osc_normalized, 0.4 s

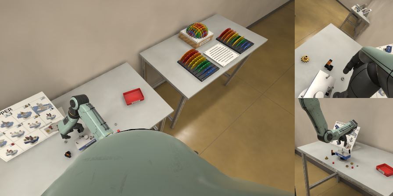R 429 381 158, -1 3 -100, -42 91 3, 35, tips 20 20 149, 20 96 150, 8 53 89, -13 49 80. Base. Camera 99 -10 988, 53 -8 -85, -15 -99 0

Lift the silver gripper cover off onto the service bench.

[-0.015, -0.202, -0.151, 0.005, -0.004, 0.112, 0.69, -0.006, 0.048, 0.000, 0.000, -0.055, 0.000, 0.000, 0.000, 0.000, 0.000, 0.000, 0.000, 0.000, 0.000, 0.000]
